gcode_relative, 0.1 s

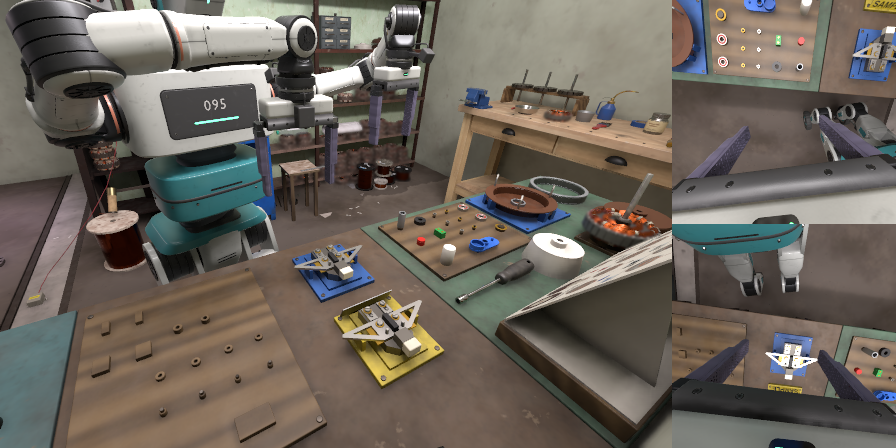R 347 69 182, 0 0 -100, 23 97 0, 128. L 315 401 219, 0 0 -100, 0 -100 0, 128. Base. Camera 832 -282 444, -62 59 -52, 68 74 2

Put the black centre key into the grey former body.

M2
